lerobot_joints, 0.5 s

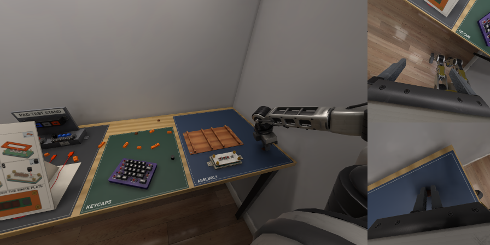R joints 73 87 -99 88 -113 78 125, 298 -618 840, -20 -38 -90, -88 47 0, 12. L joints 0 115 17 129 -60 87 -139, 297 313 1080, 0 0 -100, 0 -100 0, 110. Torso joints 411. Base. Head -29 36. Camera 117 -42 1301, 71 -39 -58, -48 -88 0
{"right_j1.pos": 73.5, "right_j2.pos": 87.4, "right_j3.pos": -99.2, "right_j4.pos": 87.5, "right_j5.pos": -112.6, "right_j6.pos": 78.1, "right_j7.pos": 125.4, "right_grip.pos": 11, "left_j1.pos": 0.1, "left_j2.pos": 114.9, "left_j3.pos": 16.6, "left_j4.pos": 128.5, "left_j5.pos": -60.5, "left_j6.pos": 86.7, "left_j7.pos": -138.6, "left_grip.pos": 100, "t1.pos": 411.4, "forward.pos": 0.0, "left.pos": 0.0, "turn_left.pos": 0.0, "pan.pos": -28.6, "tilt.pos": 35.6}

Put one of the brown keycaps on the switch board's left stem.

{"right_j1.pos": 74.3, "right_j2.pos": 88.3, "right_j3.pos": -98.1, "right_j4.pos": 88.5, "right_j5.pos": -112.7, "right_j6.pos": 79.9, "right_j7.pos": 124.8, "right_grip.pos": 9, "left_j1.pos": 0.1, "left_j2.pos": 115.0, "left_j3.pos": 16.7, "left_j4.pos": 128.5, "left_j5.pos": -60.4, "left_j6.pos": 86.7, "left_j7.pos": -138.6, "left_grip.pos": 100, "t1.pos": 411.3, "forward.pos": 0.2, "left.pos": 0.0, "turn_left.pos": 0.0, "pan.pos": -28.5, "tilt.pos": 35.6}
